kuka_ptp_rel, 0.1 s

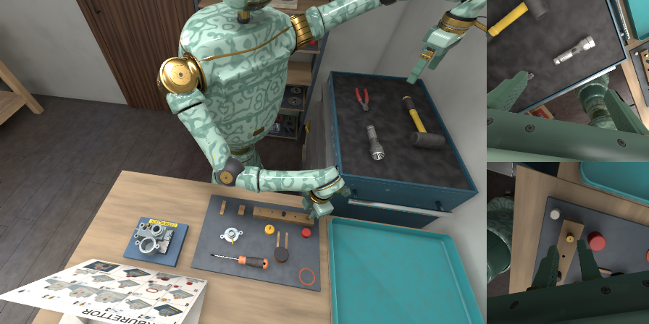R joints 49 2 -47 72 79 -128 19, 495 -39 91, -1 0 -100, 95 -31 -1, 27. L joints 139 54 -115 87 161 -130 77, 458 362 476, 0 0 -100, 0 -100 0, 110. Torso joints 393. Base. Camera 637 -446 867, -48 36 -80, 60 80 0

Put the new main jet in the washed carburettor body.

R: PTP_REL {A1 0.06, A2 -0.06, A3 -0.03, A4 -0.33, A5 -0.22, A6 0.33, A7 -0.32}
L: PTP_REL {A1 -0.05, A2 0.02, A3 0.01, A4 -0.07, A5 -0.03, A6 0.00, A7 -0.07}
